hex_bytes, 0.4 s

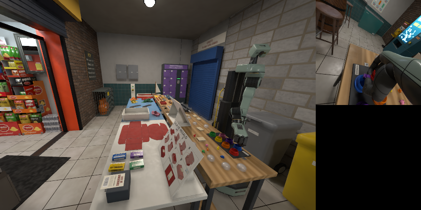R 639 513 694, 0 100 -1, -28 -1 -96, 3, tips 22 39 129, 25 68 131, 8 53 78, -13 51 70. Base. Camera 565, 1 28 96, 100 -2 0

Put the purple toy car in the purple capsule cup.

65F4FD813808806B2BFFF800800800800800800800800800800800800800800800
